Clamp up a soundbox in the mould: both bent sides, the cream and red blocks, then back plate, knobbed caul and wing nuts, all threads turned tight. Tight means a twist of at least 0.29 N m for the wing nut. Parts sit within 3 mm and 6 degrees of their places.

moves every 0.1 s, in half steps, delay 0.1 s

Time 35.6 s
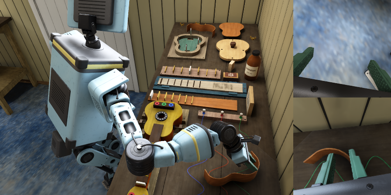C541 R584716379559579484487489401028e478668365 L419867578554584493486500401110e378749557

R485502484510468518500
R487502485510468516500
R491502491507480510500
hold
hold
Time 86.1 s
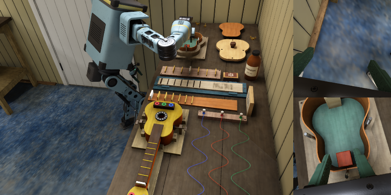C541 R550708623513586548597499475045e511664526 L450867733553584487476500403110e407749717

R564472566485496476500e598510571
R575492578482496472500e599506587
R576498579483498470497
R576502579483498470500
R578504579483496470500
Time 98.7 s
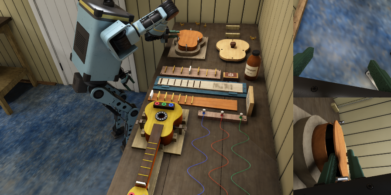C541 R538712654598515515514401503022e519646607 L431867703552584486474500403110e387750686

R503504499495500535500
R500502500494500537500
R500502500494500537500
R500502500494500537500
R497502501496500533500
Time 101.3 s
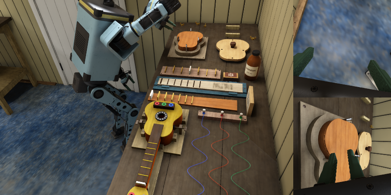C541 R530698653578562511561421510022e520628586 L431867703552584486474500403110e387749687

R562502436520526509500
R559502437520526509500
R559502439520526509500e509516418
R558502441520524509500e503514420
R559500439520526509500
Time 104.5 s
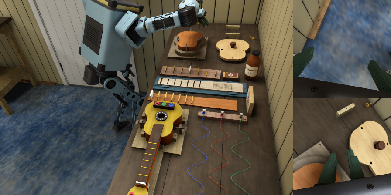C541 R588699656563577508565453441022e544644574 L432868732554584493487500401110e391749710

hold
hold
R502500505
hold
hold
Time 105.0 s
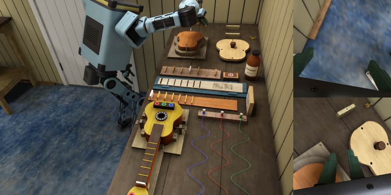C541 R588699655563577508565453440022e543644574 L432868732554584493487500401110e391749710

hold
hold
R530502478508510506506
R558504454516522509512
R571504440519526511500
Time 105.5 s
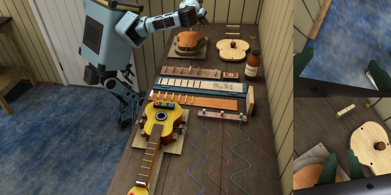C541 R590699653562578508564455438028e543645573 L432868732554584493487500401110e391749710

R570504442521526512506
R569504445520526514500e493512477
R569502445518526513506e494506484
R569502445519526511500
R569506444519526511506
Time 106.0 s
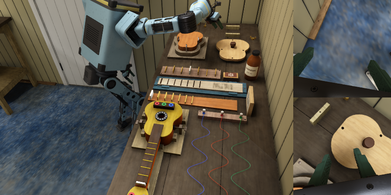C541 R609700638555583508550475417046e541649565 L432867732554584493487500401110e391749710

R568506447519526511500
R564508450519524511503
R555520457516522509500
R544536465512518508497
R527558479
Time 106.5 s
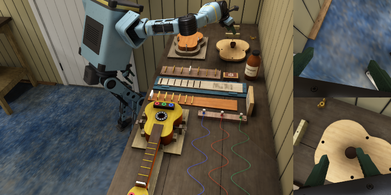C541 R626703624548587511531495405055e542653565 L432867732554584493487500401110e391749710

R513568491502502501500e504516506
R504548495
hold
hold
hold
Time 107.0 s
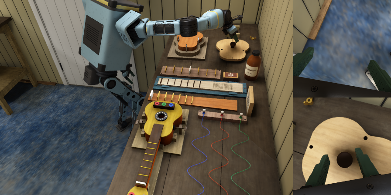C541 R630715621547587512528498404052e543656567 L432867732554584493487500401110e391749710

R500500500
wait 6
R500516500
R500534500500502500500
R500542500
R500540500
R500534500
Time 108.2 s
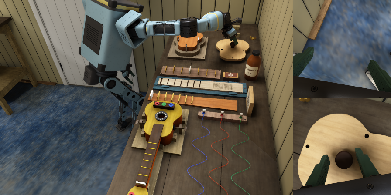C541 R630721621547588511527498404052e544658568 L432867732554584493487500401110e391749710

R498528499
R500514500
R500506500
hold
R500500500500500500460
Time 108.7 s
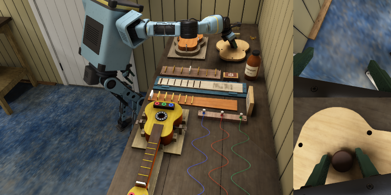C541 R630727621547587511527498404052e544660568 L432867732554584493487500401110e391749710

R500500500500500500460
R500500500500500500460
R499500502500500500490
R499500502500500500490
R499500502500500500490
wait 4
R499458502
R497416501
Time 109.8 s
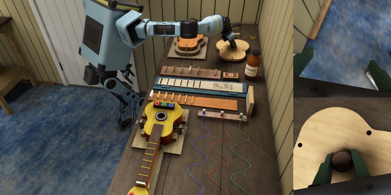C541 R630727621547587511527498404035e544660568 L432867732554584493487500401110e391749710

R497390501
R488394503e491464491
R467408514e486466483
R442430522e482480472
R420462527e481492465
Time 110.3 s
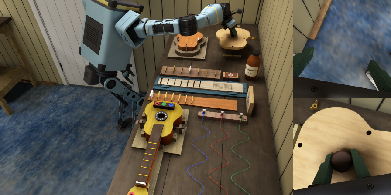C541 R626703622547587511527498404035e542653565 L432867732554584493487500401110e392749711

R406486532e482498468
R401500534e485502471
R400502536e488502479
R400502536e491500485
R400502536e495502491
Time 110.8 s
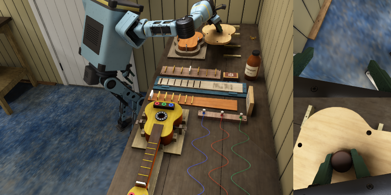C541 R602699630548587511526498404035e538652557 L432867732554584493487500401110e391749710

R398502535e497496497
R401504534e500492504
R400504536e505490509
R400504536e509486519
R400502536e512480527
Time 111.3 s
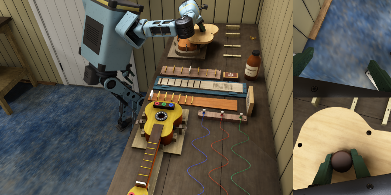C541 R576700640548587511526498404035e537651557 L432868732554584493487500401110e391750710

R406502532e513478534
R440502521e509484524
hold
hold
hold
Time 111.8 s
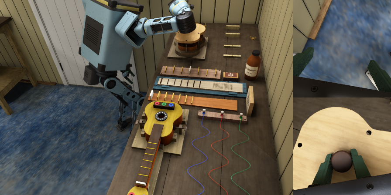C541 R558700646547587512527498404035e540647563 L432868732554584493487500401110e391749710

R498508499
R498518499
R498522499499500502500
R500518500
hold
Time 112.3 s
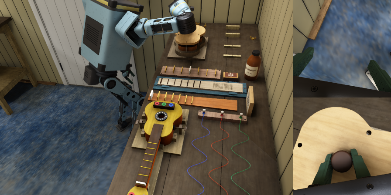C541 R558704646547588512527499404035e540648563 L432867732554584493487500401110e391749710

hold
hold
hold
R500512500
R500526500
R498526499
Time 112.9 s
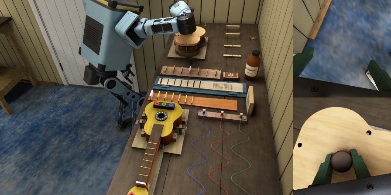C541 R558706646547588512527499404035e540649563 L432867732554584493487500401110e391749710

R498514499
R497504501
hold
hold
hold
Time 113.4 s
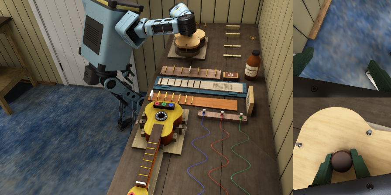C541 R558710646547588512527499404035e541651564 L432867732554584493487500401110e391749710

R500502500500500500517
hold
hold
hold
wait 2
R501460503
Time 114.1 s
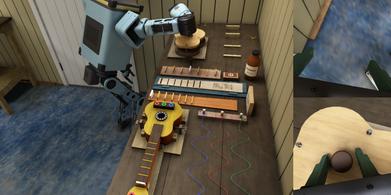C541 R558710646547588512527499404052e541651564 L432867732554584493487500401110e391749710

R501422513e495462506
R498420543500494500500
R496446573500490500503
R496476597500486500500
R496498606500486500500e520470597
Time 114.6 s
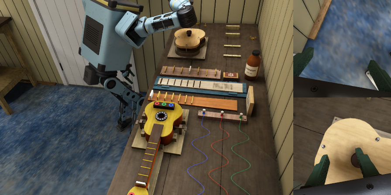C541 R557695657546588514531499405055e542643571 L432867732554584493487500401110e391749710

R497508608500486500500e515478601
R496508610501484498500e511486597
R496508610503484499500e506496597
R494506609502486501500e500496597
R494508609500484500500
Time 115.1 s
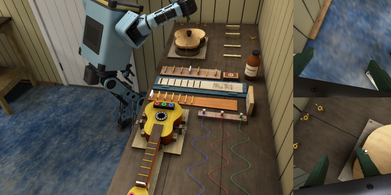C541 R556697687544588520544499410055e545638597 L432867732554584493487500401110e391749710

R496508610501484498503
R497508608503486499500
R497508608503486499500
R496508610500484500500
R497510608500484500500e470518590
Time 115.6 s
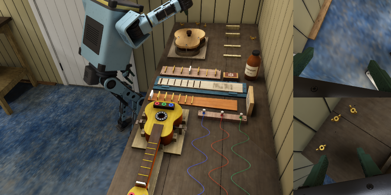C541 R555700716540588526556499417058e543640623 L432867732554584493487500401110e391749710

R497526599503486499500
R498544587503486499500
R500566557
R503580528501496498497
R502590510
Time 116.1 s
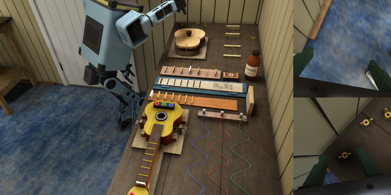C541 R554711738537588531565499424058e536649644 L432868732554584493487500401110e391750710

R499584502
R501552498
R501518498
hold
hold
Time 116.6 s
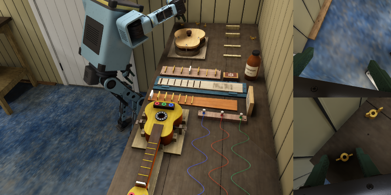C541 R553725739538587531565499424055e536658646 L432867732554584493487500401110e391750710

hold
hold
R500506500500486500500
R502514501500472500500
R503528499500478500500
R500538500
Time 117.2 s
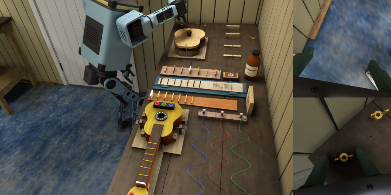C541 R554727739534587535574499433055e537659644 L432867732554584493487500401110e391750710

R498540499500498500500
R500530500e498510505
R500516500
hold
hold
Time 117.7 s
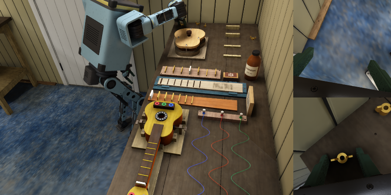C541 R554735739533587536575499434055e537663645 L432867732554584493487500401110e391750710

R500500500500500500460
R500500500500500500460
R500500500500500500460
R500500500500500500490
R500500500500500500490
R500500500500500500490
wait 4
R500458500
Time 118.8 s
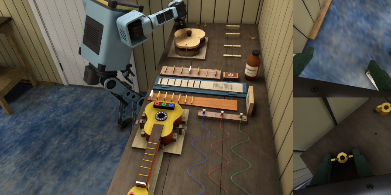C541 R553735739533587536575499434041e537663645 L432867732554584493487500401110e391749710

R500418500
R500398500
R499404497
R502400496
R500404489
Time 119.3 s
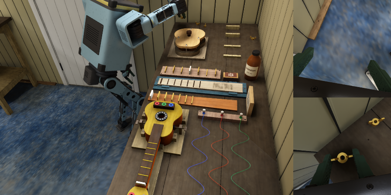C541 R554716738533587536575499434041e538653642 L432867732554584493487500401110e391749710

R505420465500508500500e503448469
R512438435500518500500
R515464413500524500500
R519486401499526502500
R520498397497528501500
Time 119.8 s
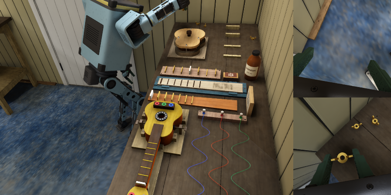C541 R556697726537587533567499426041e540641631 L432867732554584493487500401110e391749710

R518502396498528499500
R517502394500528500500e514486421
R517502394500528500500e510488419
R518500396498528499500e507492422
R518502396497528501500e505500421
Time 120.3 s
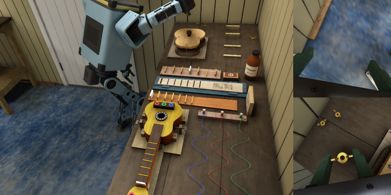C541 R561696698544587523547499412041e545637609 L432867732554584493487500401110e391749710

R517500396499526502500e501502421
R517500396500526500500e497504420
R517500394500528500500e493506418
R518500396500528500500
R518500396498528499500
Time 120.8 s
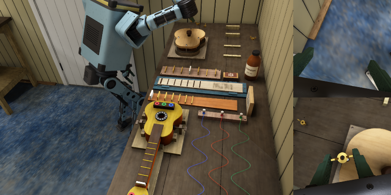C541 R565696670548587511523499403041e545638587 L432867732554584493487500401110e391749710

R516502397498526499500
R514500397500526500500
R516502397500526500500e476524423
R514514412499524502500
R511524432499518502500
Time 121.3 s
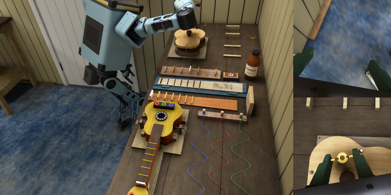C541 R570696642549587499499499400041e540645565 L432867732554584493487500401110e391749710

R506520463498510499500
hold
hold
hold
R500518500
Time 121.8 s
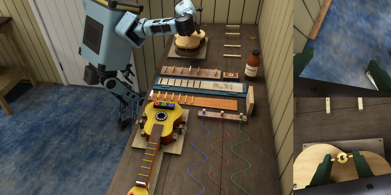C541 R571700633549587494490499401041e538649559 L432867732554584493487500401110e391749710

R502534501
R502536501
R500530500
R498524499
R500520500
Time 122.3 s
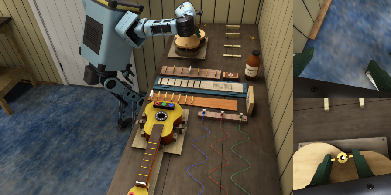C541 R572707633549587494490499401041e539651559 L432867732554584493487500401110e391749710

R500512500
hold
hold
R500506500499500502510
hold
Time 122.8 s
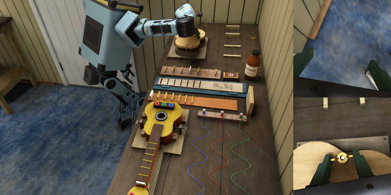C541 R572709633549587494490499401044e539652559 L432867732554584493487500401110e392749710

hold
hold
R500498500501500503500
R498500499502500514500
R498500499503500528500
R498498499504500535500
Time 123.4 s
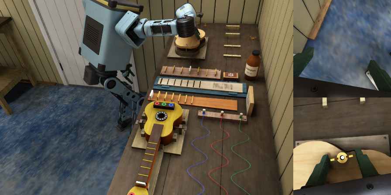C541 R571710633545589494490499401051e539652559 L432867732554584493487500401110e391749710

R497498501504500535500
R496498500504500535500
R500500500504500535500
R519498498504500535500
R534500493504500530500
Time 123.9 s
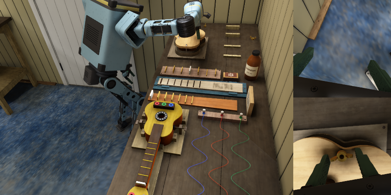C541 R571709633514599498490499400051e539652560 L432867732554584493487500401110e391749710

R530500478503500517500
R517500462500498504500
R509498456500488500500
R505500460501476498500
R498500466500470500500
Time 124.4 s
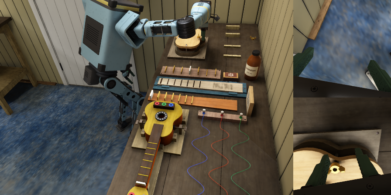C541 R577709626500600499494499400051e539654559 L432867732554584493487500401110e392749710

R486500472500470500500
R472500480500468500500
R460500491498468499500
R463500503498470499500
R469500515500470500500
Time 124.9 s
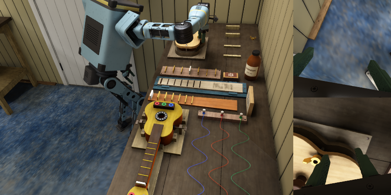C541 R572709619500600499523499403051e535657551 L432867732554584493487500401110e391749710

R479502526500468500500e506488511
R489502534499468502500
R502500540499470502500
R516500542500470500500
R532500541502470501500
